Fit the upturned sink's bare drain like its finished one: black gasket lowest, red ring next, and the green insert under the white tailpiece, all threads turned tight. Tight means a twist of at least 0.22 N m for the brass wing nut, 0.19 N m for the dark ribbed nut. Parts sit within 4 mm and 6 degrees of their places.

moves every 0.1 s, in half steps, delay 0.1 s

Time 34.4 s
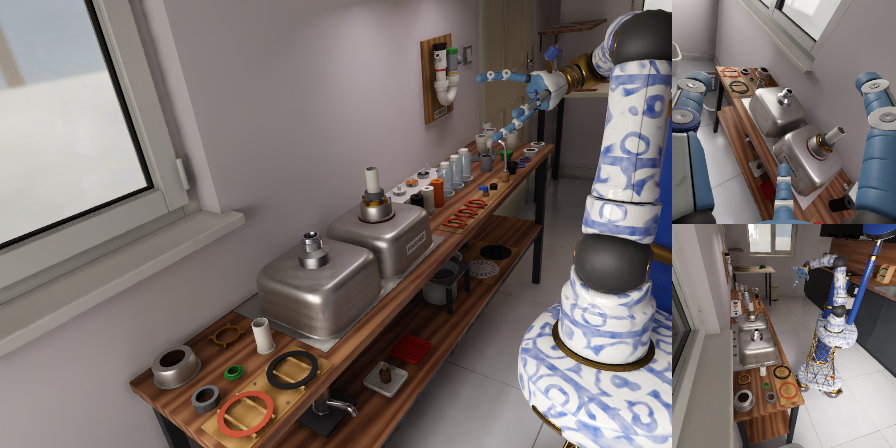C525 R584560503404524483484508598142t500418647i571541647m429541647e618527439

hold
B501500497
B505501489
B511501477
B517501465
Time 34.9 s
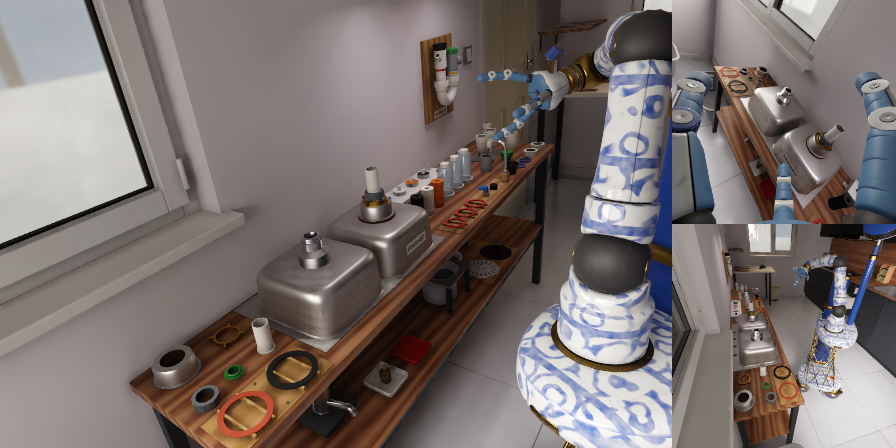C525 R585560503404524486487508599142t500418647i571541647m429541647e617527438

B522502455
B526502445
B530502437
B534502430
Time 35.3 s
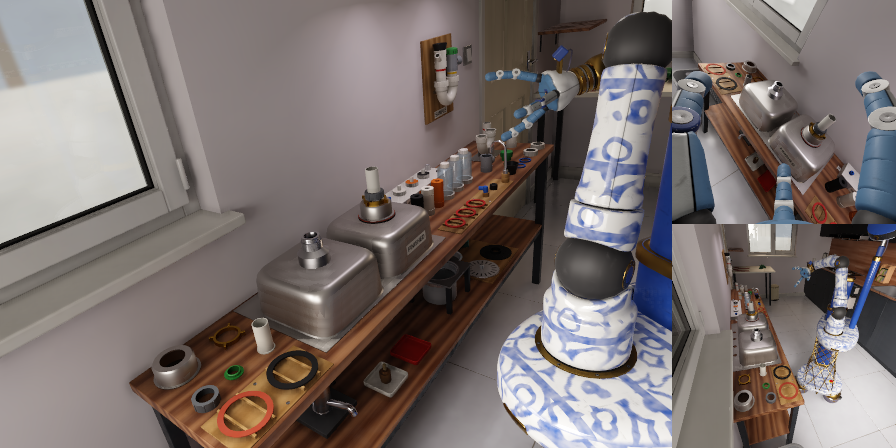C525 R589560502403524501503508600142t500418647i571541647m429541647e610527433

B537502424
B538502420
B539501419
B539501419
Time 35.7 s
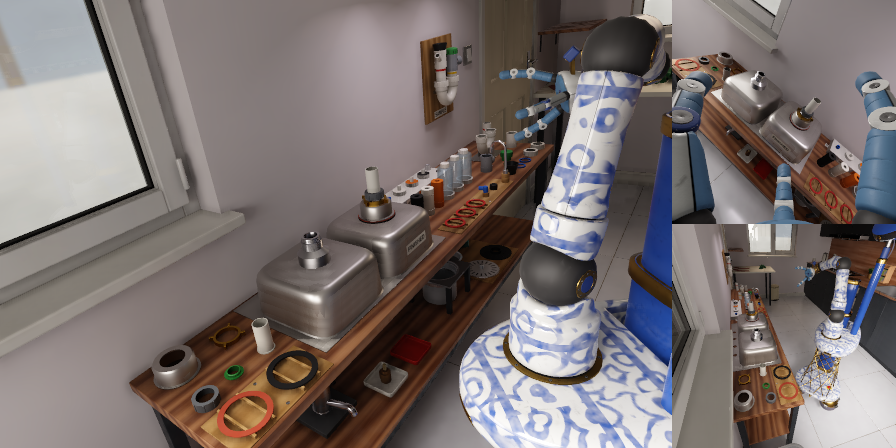C525 R593560499406524523525508596142t500418647i571541647m429541647e599527427

B538502421
B536502424
B534502429
B530502436
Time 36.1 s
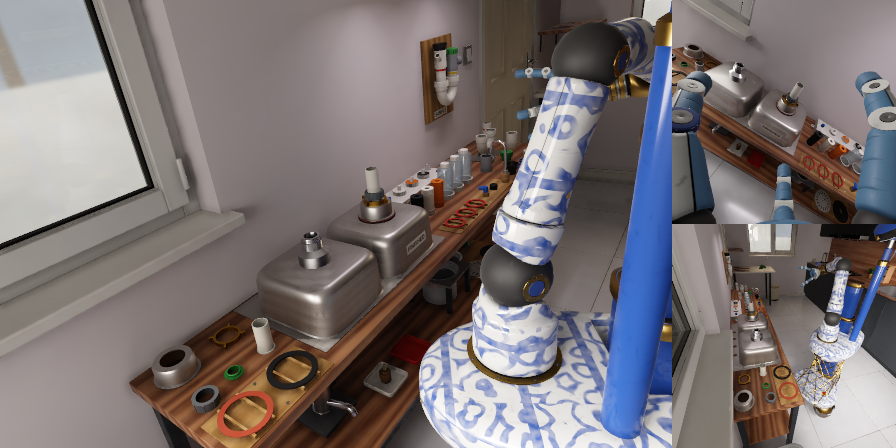C525 R597560496412524541544508590142t500418647i571541647m429541647e589527424

B526502445
B522502454
B518501464
B512501475
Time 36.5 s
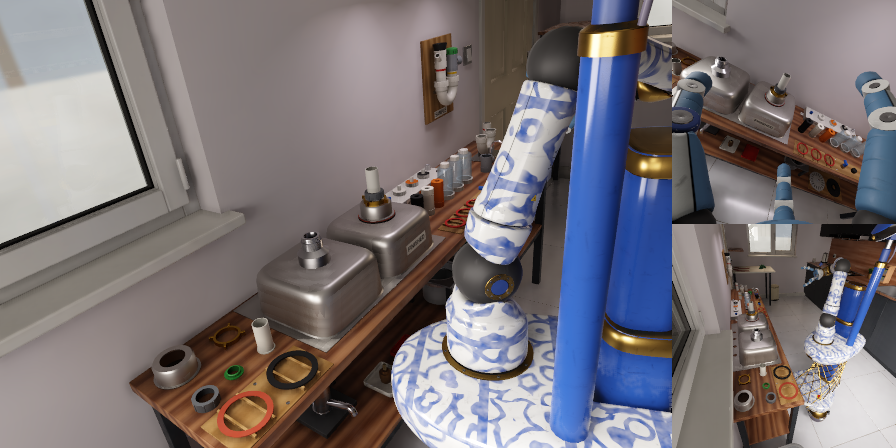C525 R599560493420524555558508581142t500418647i571541647m429541647e579527423

B506501487
hold
hold
hold
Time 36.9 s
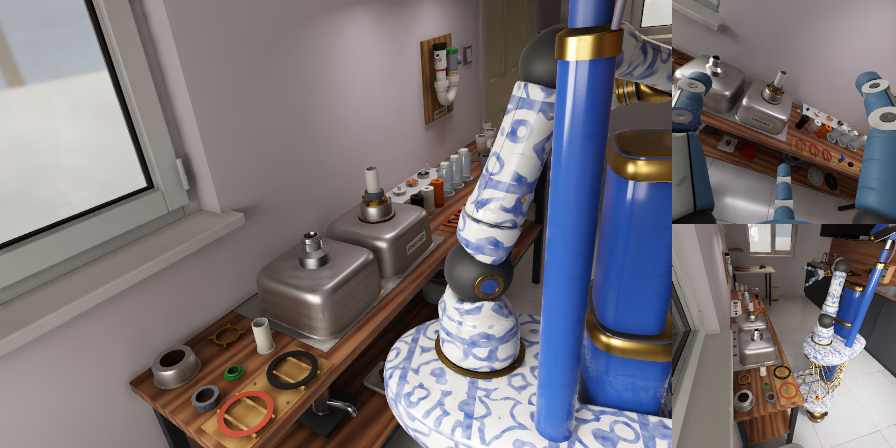C525 R600560493421524557560508580142t500418647i571541647m429541647e577527423

hold
hold
R499500501
R495502503499498499500
R488506511496496499500
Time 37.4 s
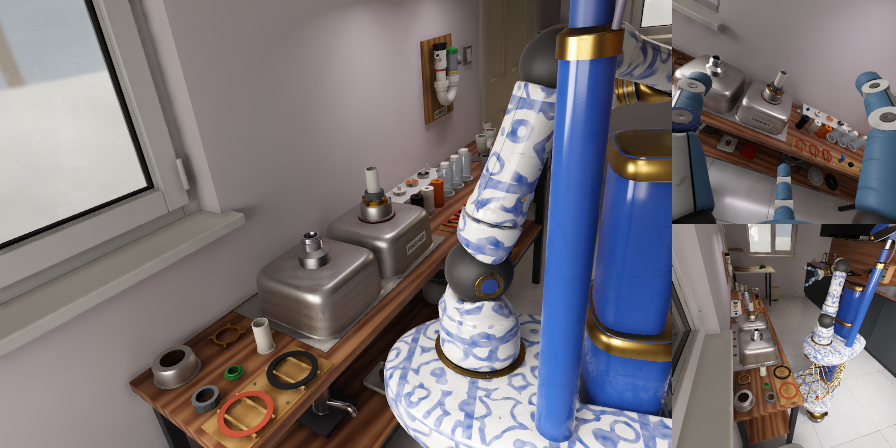C525 R599561493421524556559508580142t500418647i571541647m429541647e577527424

R478510518493494499500
R469514523490490499500
R459518528489488498500
R450524533487486497500
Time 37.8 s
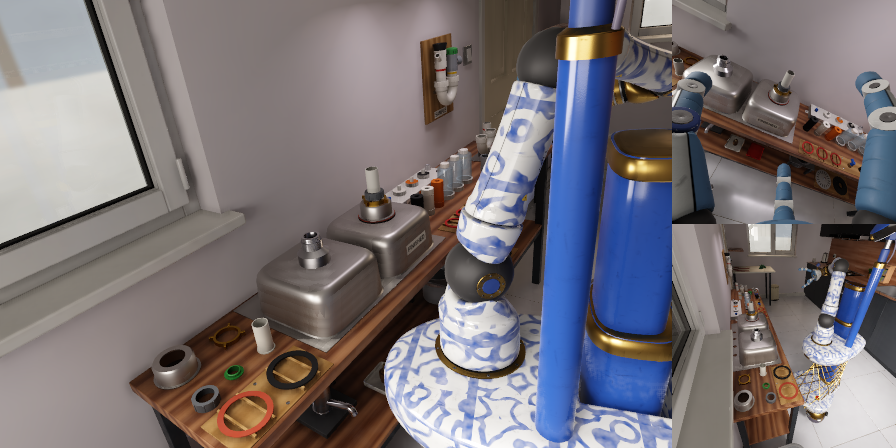C525 R593564497418528549554513583142t500418647i571541647m429541647e577527426

R440528538484484497500e486498528
R432530538481480494500e484498534
R420534539481478491500e481498531
R410538535480476490500e478498528
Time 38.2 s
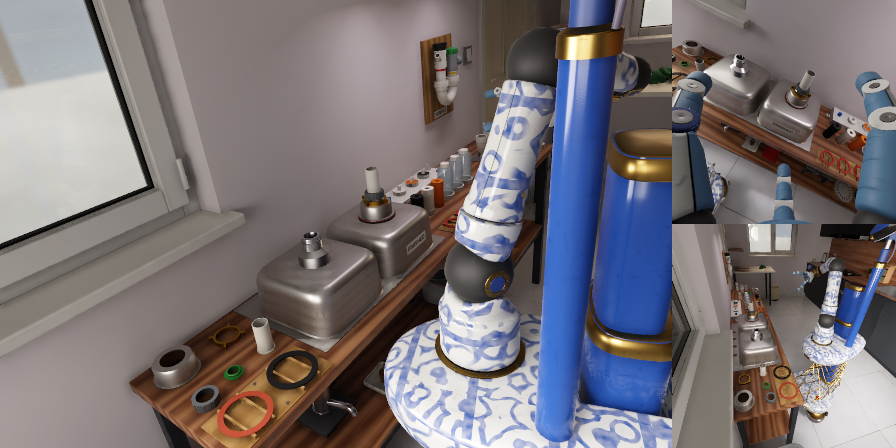C525 R581569504414536536544521587142t500418647i571541647m429541647e575527430

R401540530477474487500e475498528
R394544526478472483500e472498529
R388546521479472481500e466498529
R382546513480470480500e462498528
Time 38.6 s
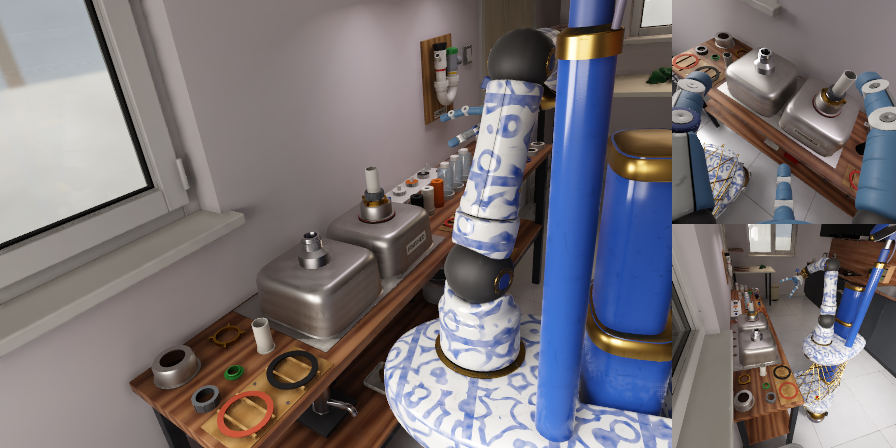C525 R560579509413548512530531590142t500418647i571541647m429541647e570527437

R377548503481468476500e458498524
R375550494484468473500e456496520
R374548482487466472500e454496516
R375548472491466471500e451498513
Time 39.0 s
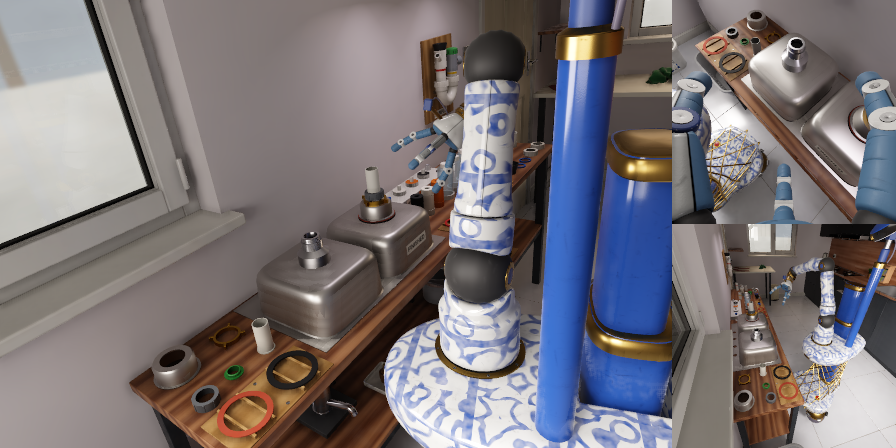C525 R534590508424563485515539591142t500418647i571541647m429541647e562526442

R377548464494464471500e448498508
R381546454498464469500e448498502
R386544448501464469500e449496498
R390542440505464470500e451498492
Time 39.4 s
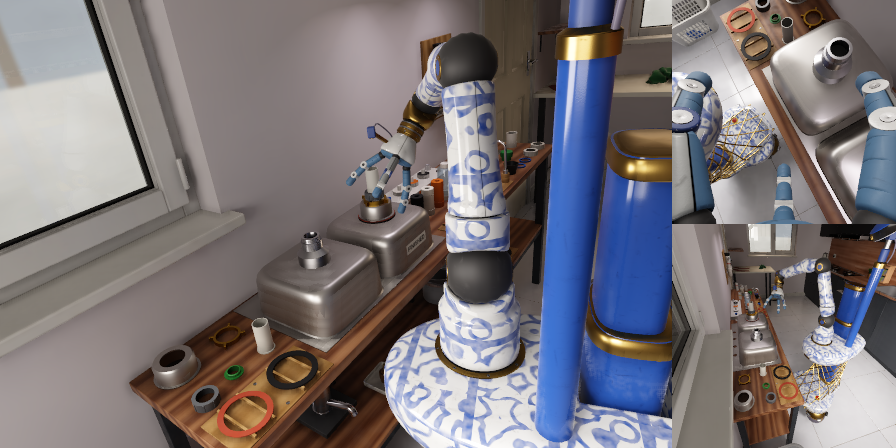C525 R510600499446577466499541591142t500418647i571541647m429541647e551526444

R395540434508464473500e452498487
R403538428513462474500e455498482
R412534425516462476500e459496477
R417530422517464481500e462498474
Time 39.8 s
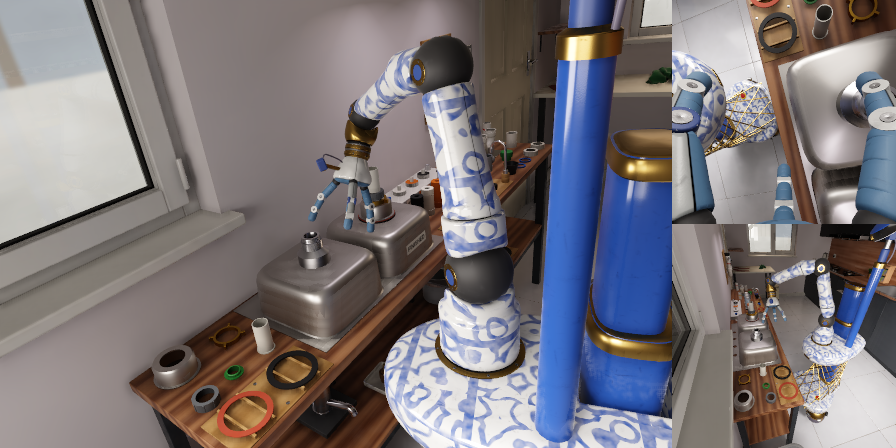C525 R487610483476589461480535591142t500418647i571541647m429541647e539525441

R423528421520464483500e466498472
R428524421520464486500e470498471
R435522419521466489500e474498469
R443520420519468493500e478498467
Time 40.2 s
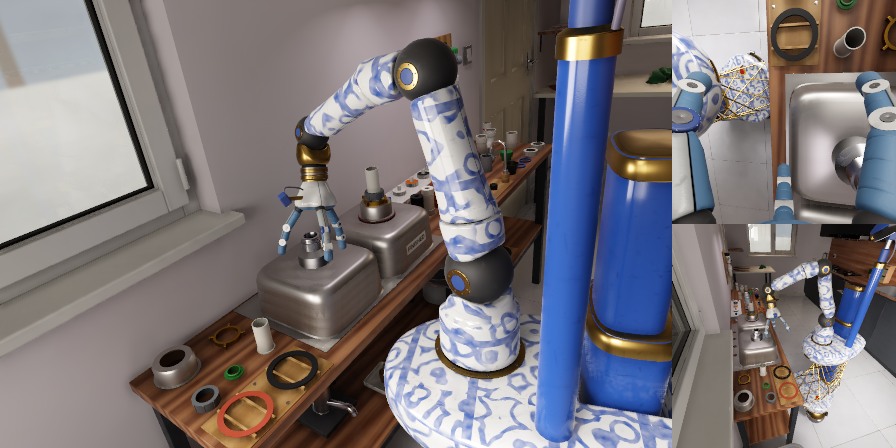C525 R475615469494595469462526589142t500418647i571541647m429541647e533525436

R448516420520468496500e482498469
R454514422518468497500e487498470
R460512425518470500500e490498472
R464510429517474502500e494498473
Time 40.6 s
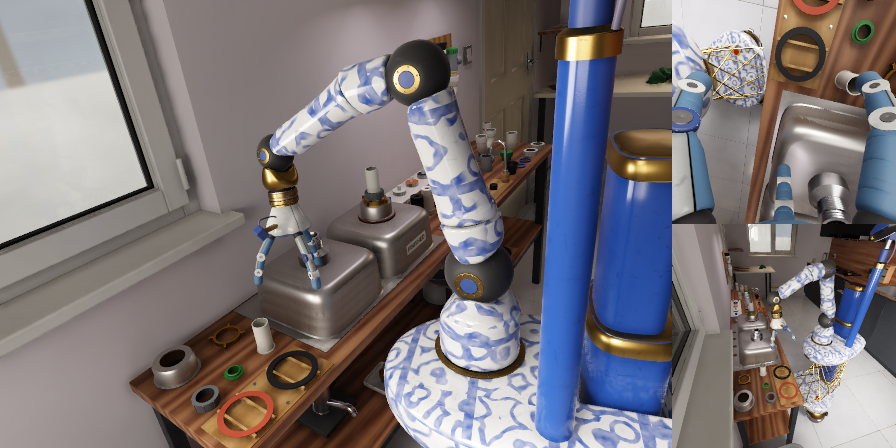C525 R464619453502598483443515581142t500418647i571541647m429541647e529525430

R469508433514476502500e496498475
R475506438513478503500e496500478
R478504443510480504500e499498480
R483504450507482504500
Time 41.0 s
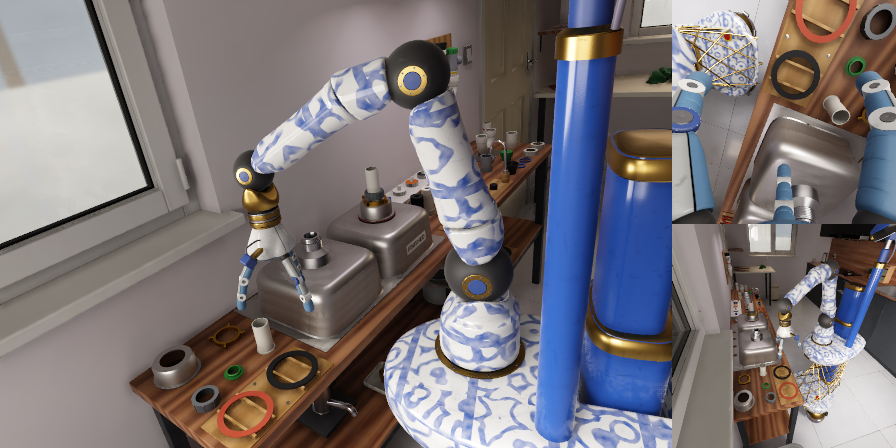C525 R458621439503600494429506570142t500418647i571541647m429541647e528524425

R486504458507484504500
R489502467506488502500
R493500475503492503500
R495500485501494501500
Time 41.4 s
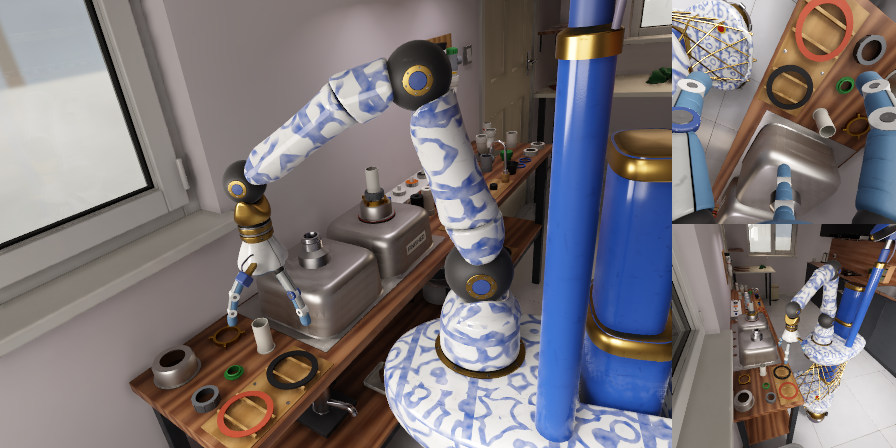C525 R455621431501600499422501563142t500418647i571541647m429541647e528524422

R498500493
R500500497
hold
hold
R499522513t500505500i496498500m504498500
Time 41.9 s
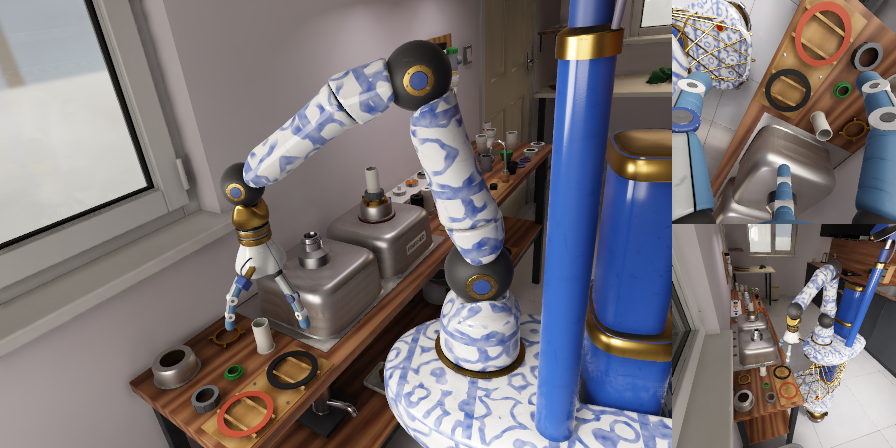C525 R455621429500600500421500561142t500418647i571541647m429541647e528524422

R499544526
R496558534t500504500i496498500m504498500
R498560536501500501500t500503500i497498500m503498500
R498564536t500503500i497498500m503498500
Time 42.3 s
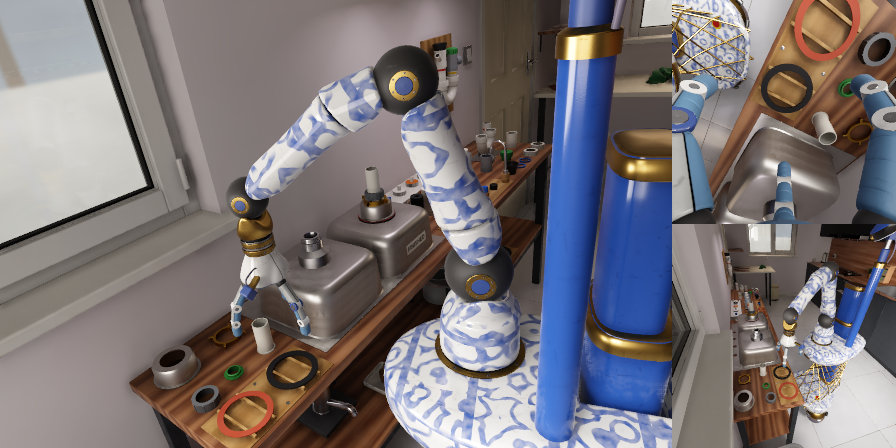C525 R454631435501600500421501561137t500424647i566538647m434538647e524525423

R498564536i499500500m500499500e461516508
R497562527i498499501m502499501
R500560516i499500500m501500500
R501558508t500501500i498498500m503499500
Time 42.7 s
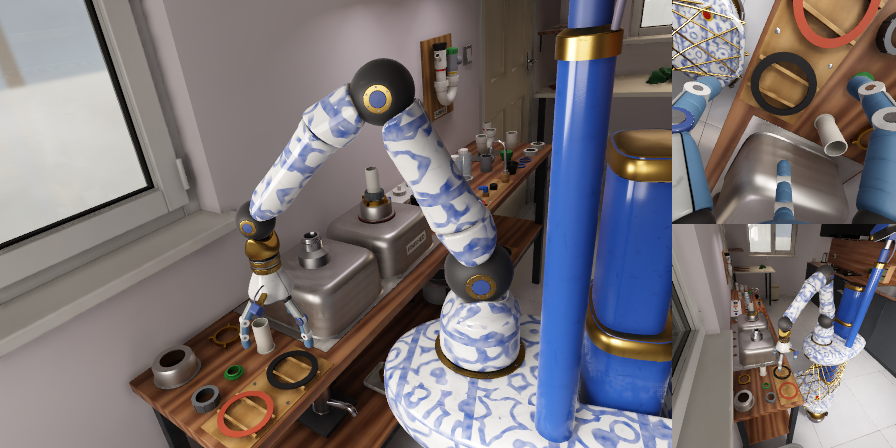C525 R454644441501600500421501561131t500426647i563537647m436537647e515529425

R500556503i498499500m502499500
R500556500t500501500i500499500m500500499
R501556501i501501499m498501499
R501556501
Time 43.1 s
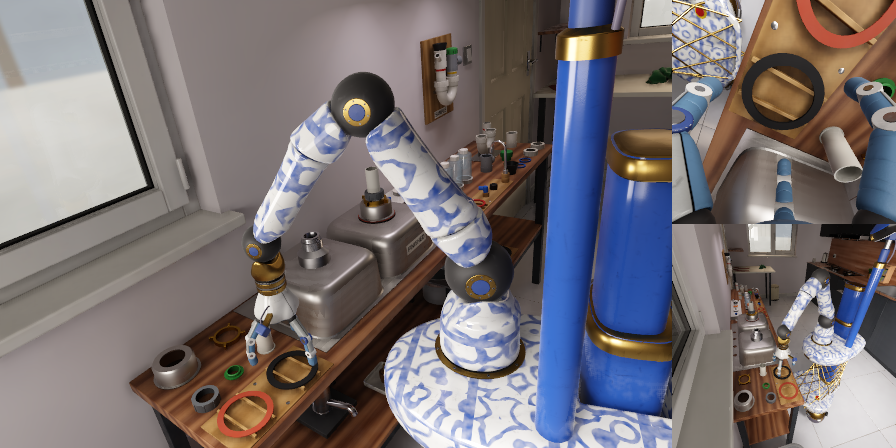C525 R454656442501600500421501561127t500428647i562536647m438536647e508533427

R500554500m499500500
R500550500t500499500
R500542500
R500524500
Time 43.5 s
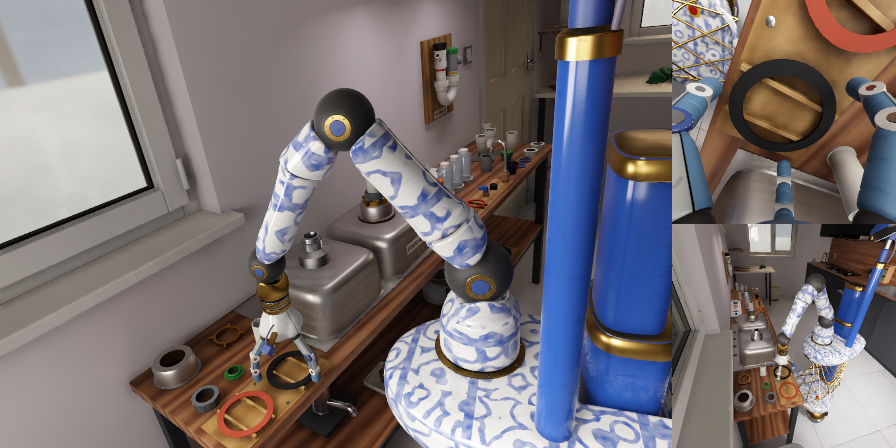C525 R454667442501600500421500561130t500427647i563537646m437536647e500538429

hold
hold
hold
Rt500506500i495497500m505498500
Rt500511500m509495500
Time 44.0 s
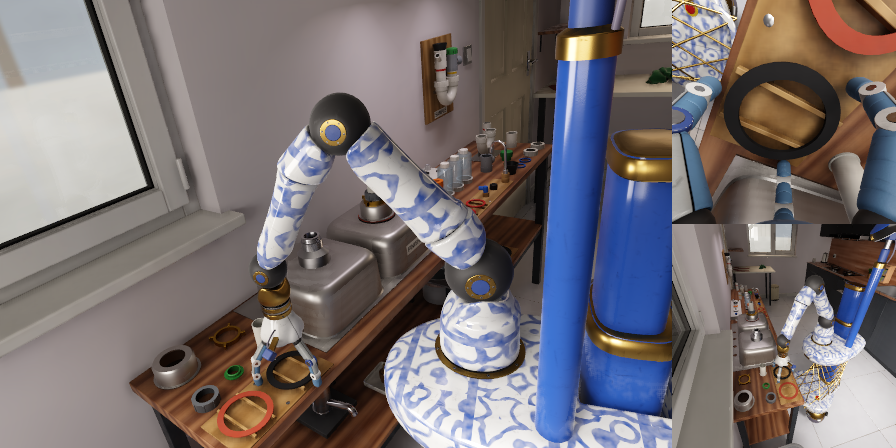C525 R454669442500600500421500561130t500427647i563536646m436536647e498539430

Ri495497500m505498500
Rt500501499i495497500m505497500
Rm504498500
Rt500499500
Rt500503500
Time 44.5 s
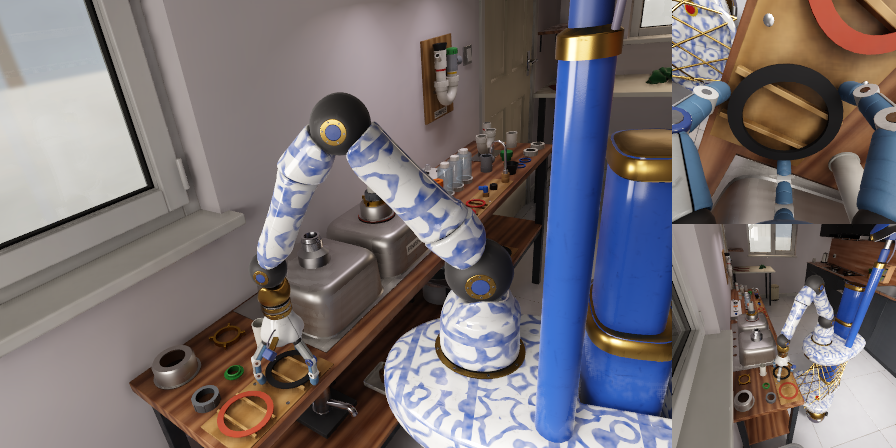C525 R454669442500600500421500561114t500435646i556532646m443533646e498539430

Rt500502501i496497501m505497501
Ri495497501
Rm505497501
Rt500501500
hold
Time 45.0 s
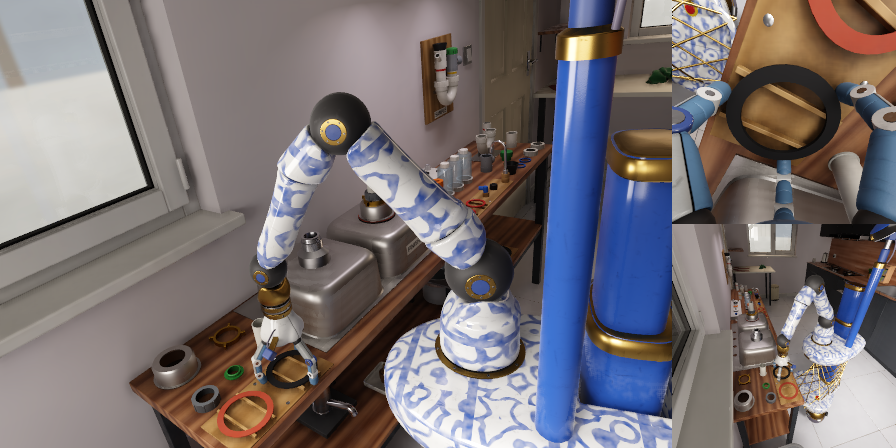C525 R454669442500600500421500561110t500436647i554531647m445531646e498539430

R501492499
R501474499t500502500i496498500
R500448503
R502426507500502500500
R502410515500504500500t500501500i498499500
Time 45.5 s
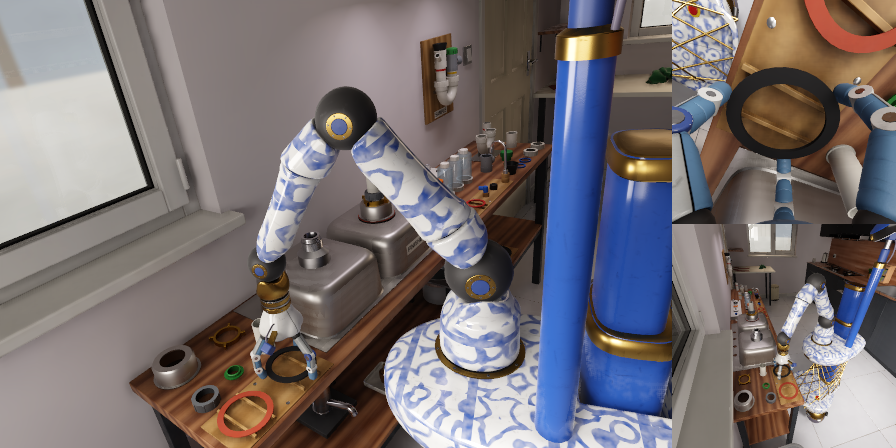C525 R454664442500600500421500561107t500436647i552530647m447531647e502536429

R504400525i499499500
R508398539500502500500m501499500
R512404553499502499500m501500500
R513412564499504499500
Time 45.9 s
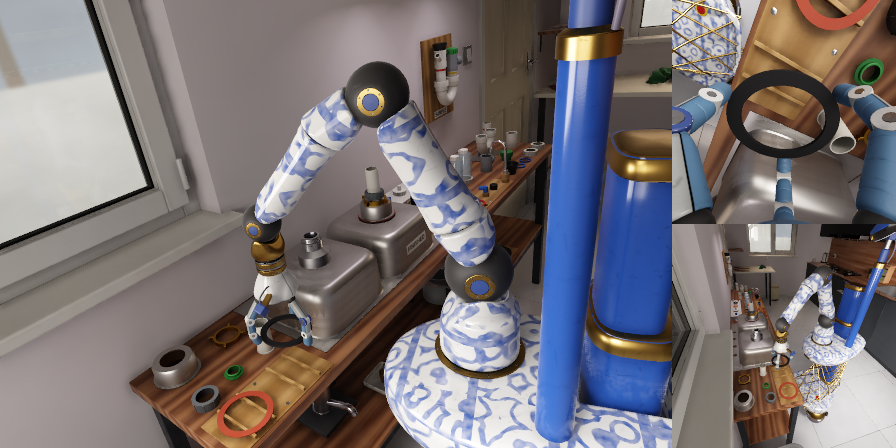C525 R455641448499600500422499563107t500437647i552530647m447530647e518528428

R515420574
R517428584501504499500i500499500
R518438591
R520448598500504500500m500499500
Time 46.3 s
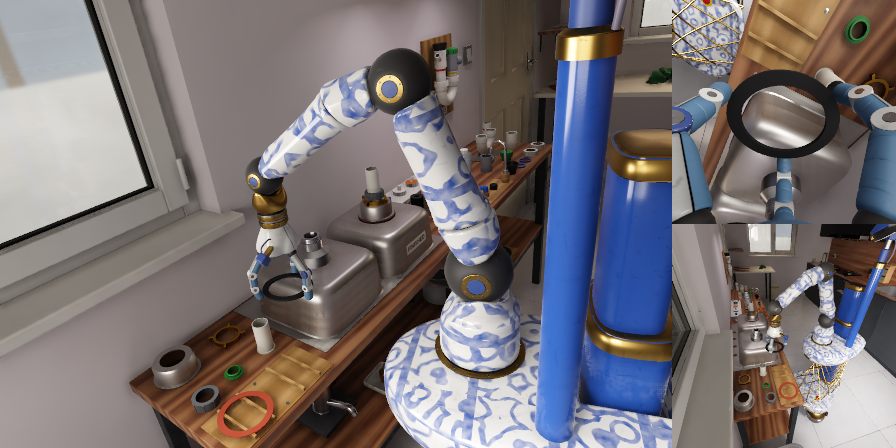C525 R458626462500600500424500565107t500437647i552530647m447530647e523527429

R520458601
R521466604
R521474606501502499500i499500500
R524484606503504500500
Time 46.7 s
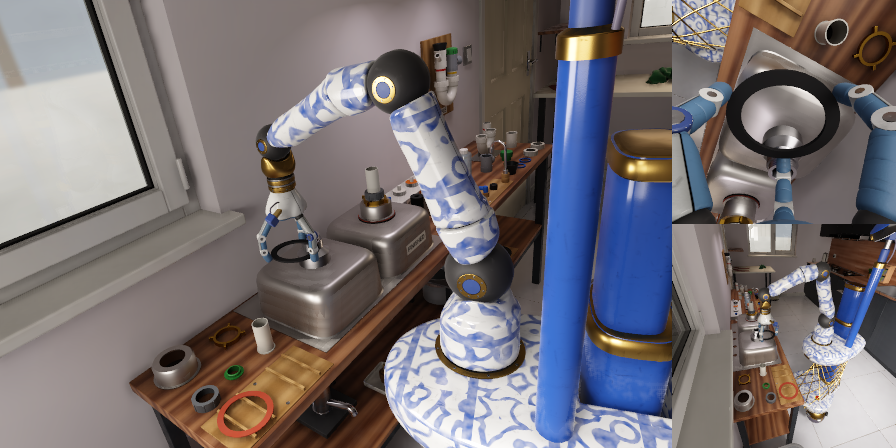C525 R463616486500600499425500566107t500437647i553530647m447530647e521529437

R523492603503504500500m501500500
R518502588t500499500i499499500
R513514564500502500500
R507516538i499500500
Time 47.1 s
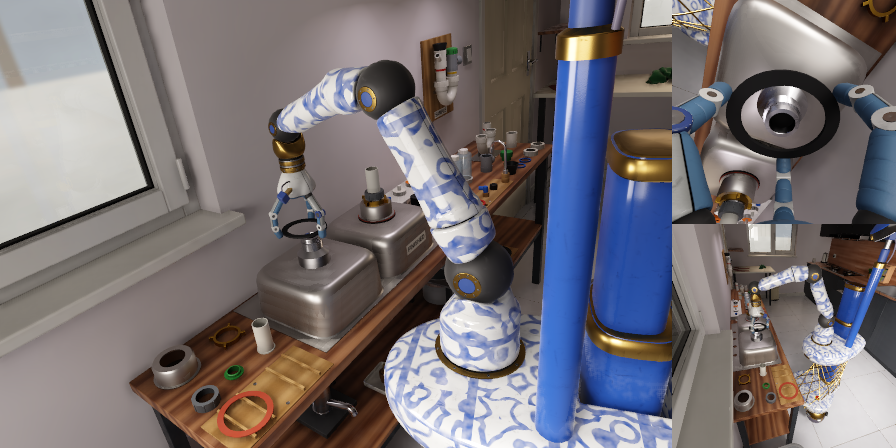C525 R467615504500600500427501568107t500436647i553530647m447530647e517532444

R504508517
hold
Rt500501500
hold
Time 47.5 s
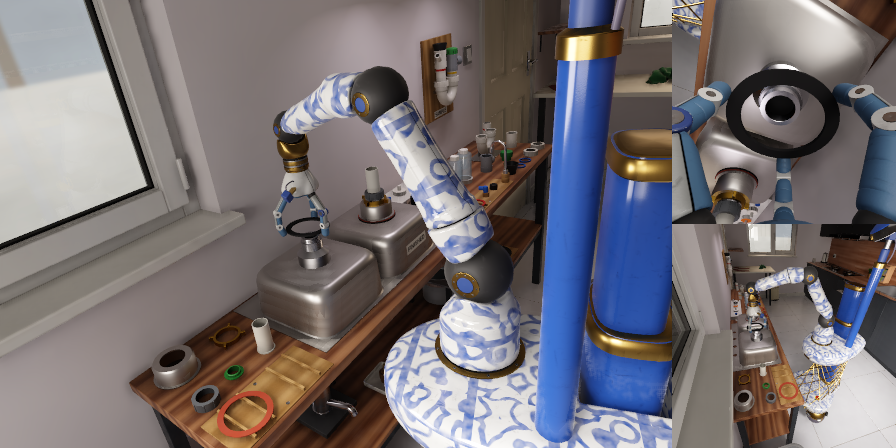C525 R468617509500600499427501568108t500436647i552530647m447530647e516534447

R501510499
R503526497
R503542497
R501550499
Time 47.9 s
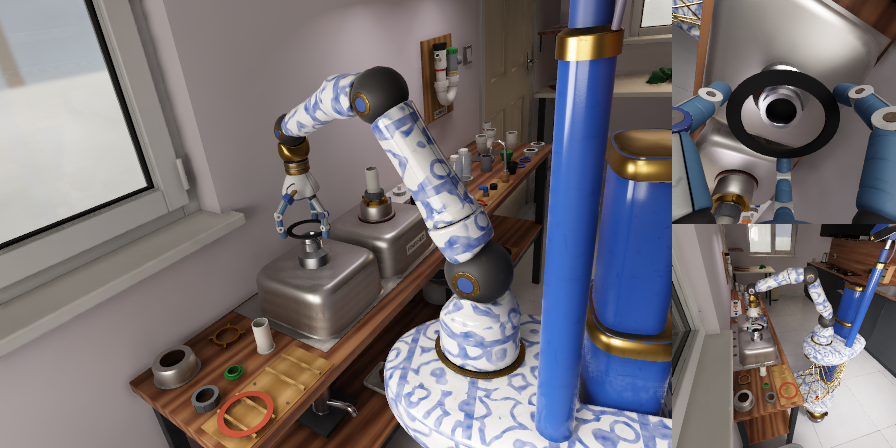C525 R468620509500600500427500568107t500436647i552530647m447530647e516534447

R500554500
R500558500
R500552500
R500538500
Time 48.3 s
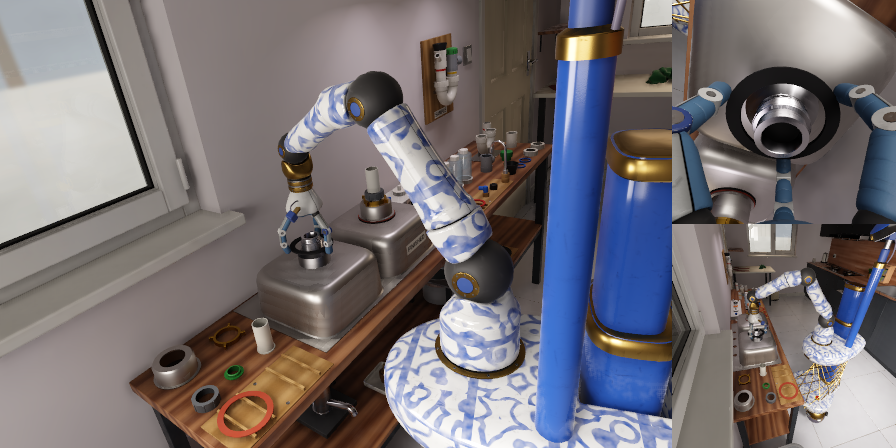C525 R468631509500600499427501568108t500436647i553530646m447530647e513536450

R500528500
R500522500501500501500
R500514500
hold
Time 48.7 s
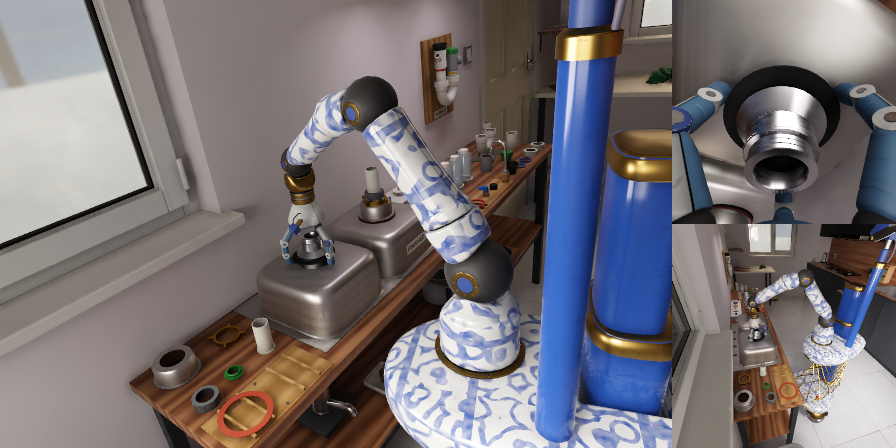C525 R468638509500600500427500568109t500436647i553530646m446531647e511538451

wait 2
Rt500501500i499500500m501500500
Rt500501500i499500500m501500500
Rt500499500i501500500m499500500
Rt500498500i502501500m499501500
Rt500497500i502501500m498501500
Rt500496500i503502500m497502500
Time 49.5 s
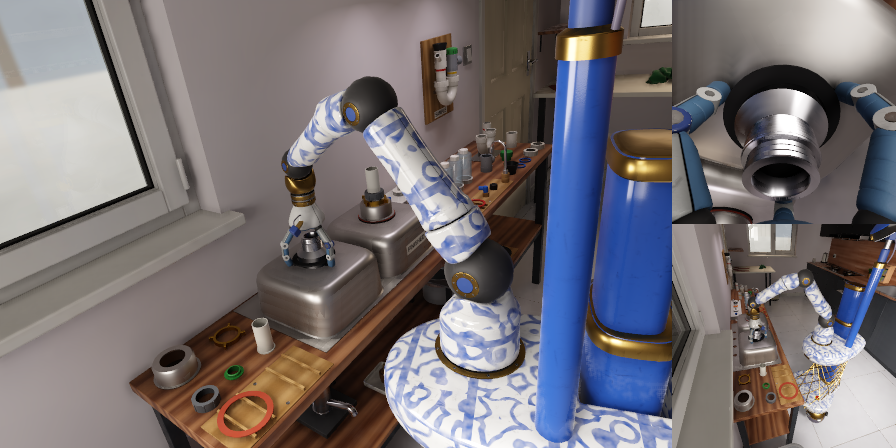C525 R468639509500600500427500568112t500435647i555531646m444531646e511538451

Rt500495500i506504500m495503500
Rt500497500
Ri503502500
hold
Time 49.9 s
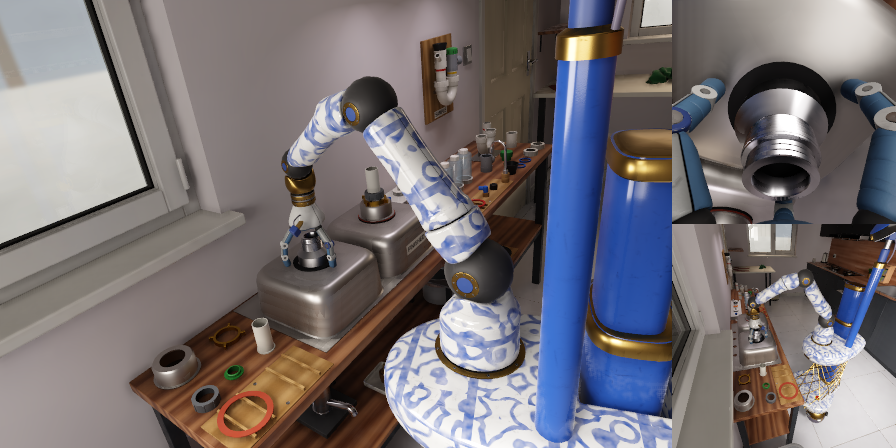C525 R468639509500600500427500568123t500430647i560535647m440534647e511538451

hold
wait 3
R500478497t500497500i502502500m498502500
R498454496
R493426486i502501500
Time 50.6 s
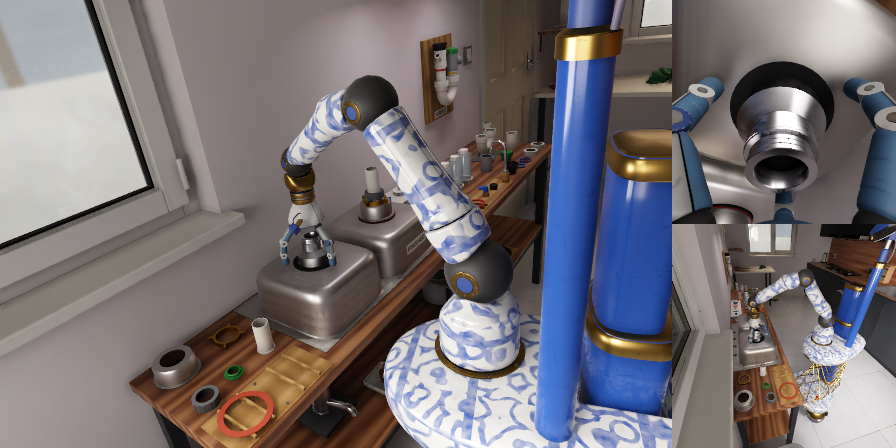C525 R468636508500600500427500568127t500428647i562536647m438535647e512537451

R490414472500498500500
R481418446
R471434424499498499500
R463462406499498499500
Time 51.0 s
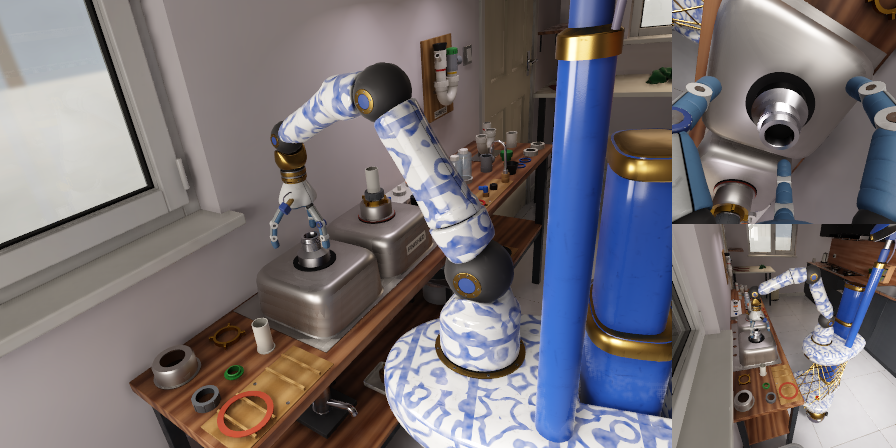C525 R465619500499600501426499568130t500427647i563536647m437536647e517532444

R460486398499496499500
R461504393
R461516396
R462528397500498500500
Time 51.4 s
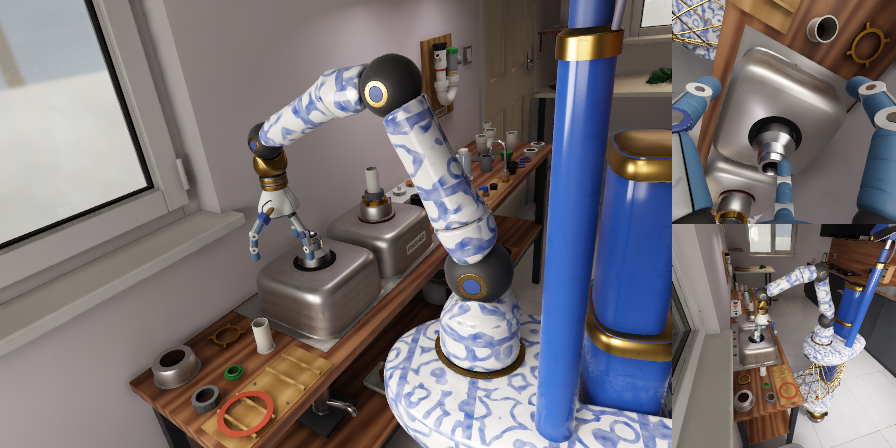C525 R456618476500600500425500566130t500427647i563536647m437536647e520528433

R461534399
R463540400497496500500
R463544403
R463548403
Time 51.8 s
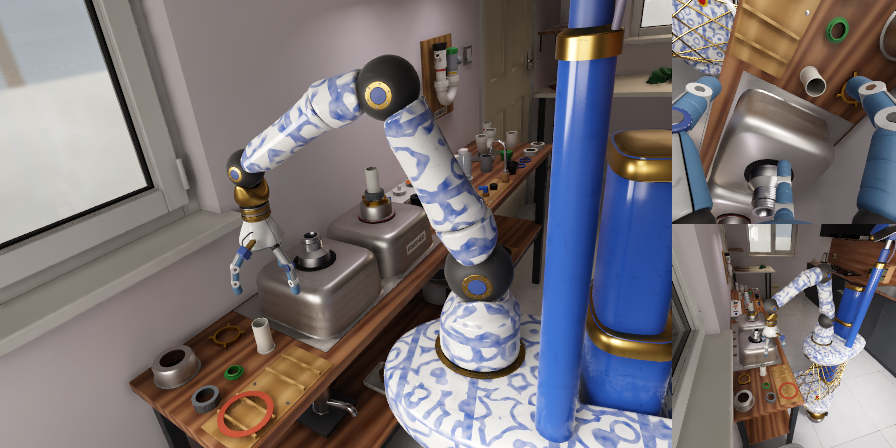C525 R449625458500600500424500565130t500427647i563536647m437536647e518528429

R464550404500498500500
R466556406500496500500
R466558409
R468562413499498501500
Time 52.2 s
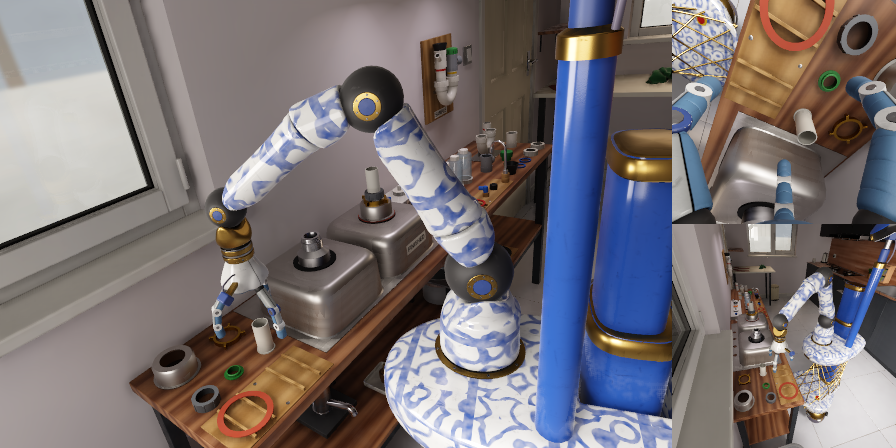C525 R442636438501600501423500563130t500427647i563536647m437536647e511531425

R468566416499498501500
R471570421499496501500
R473570431
R481562452
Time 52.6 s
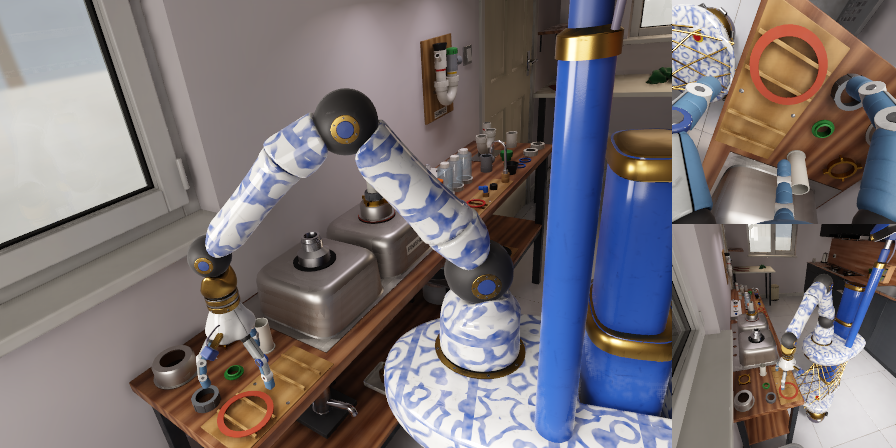C525 R435650420501600500421500562130t500427647i563536647m437536647e500537420

R488550471
R495528488
hold
hold
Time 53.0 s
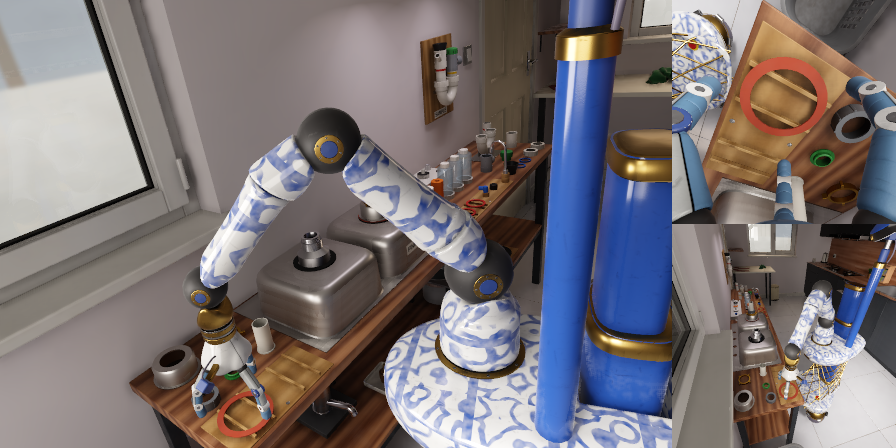C525 R433659415500600500421500562130t500427647i563536647m437536647e493542417

hold
hold
hold
R500522500
R500544500
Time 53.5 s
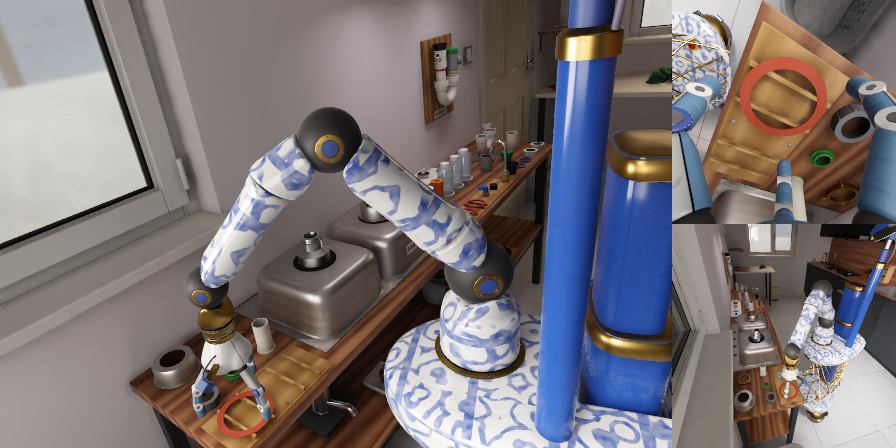C525 R433659415500600500421500562130t500427647i563536647m437536647e494542417

R500550500
R501540501
R501524501
hold
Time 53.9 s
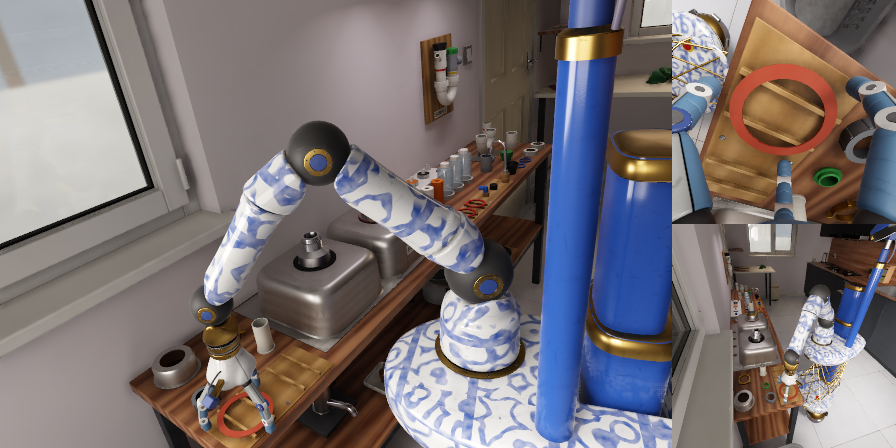C525 R433669415500600500421500562130t500427647i563536647m437536647e489546417

hold
R501500499
Rt500505500i497499500m502499500
R500500500t500510500i492496500m507496500
Ri496498500m503498500
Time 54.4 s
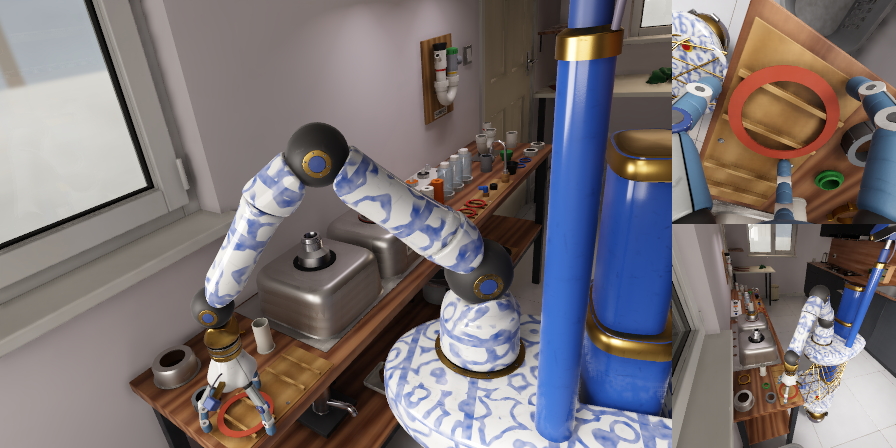C525 R433669415500600500421500562128t500428647i562536647m438536647e488547417

Rt500503500i495497501m505497501
Rt500502500i495497501m505497501
Rt500502501m506497501
Rt500503501i496498501m506497501
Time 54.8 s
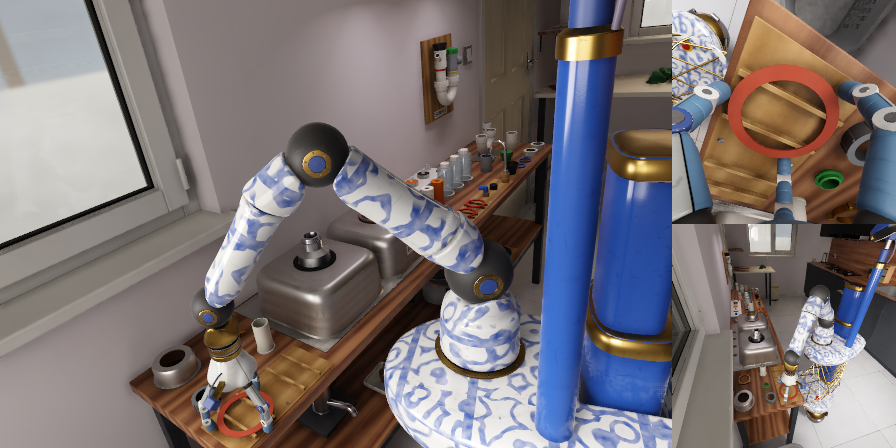C525 R433669415500600500421500562114t500436647i556532647m443533647e488547417

Rt500503500i497498500m506497500
Rt500503500i497498500
Rt500503500i496498500m505497500
R500498500t500504500i496497500
R500482500m505496501
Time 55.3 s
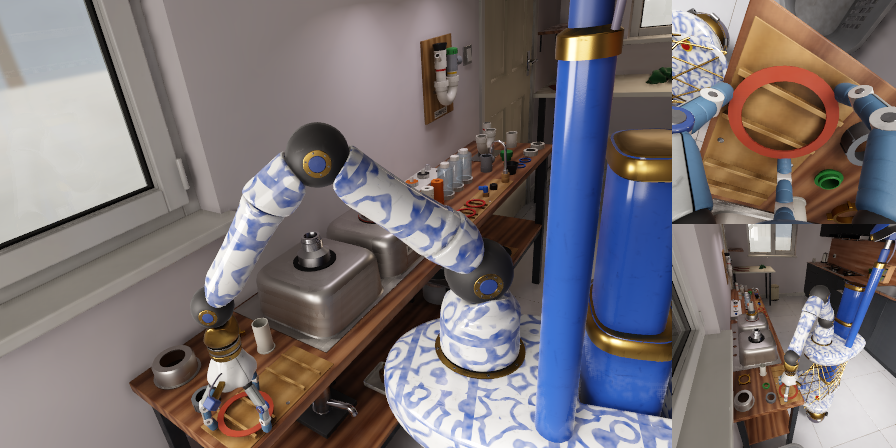C525 R433669415500600500421500562108t500438647i553530647m446532647e488547417

R502462504i496498500
R507438514500502500500
R512424529500504500500
R519418548500506500500m505497500
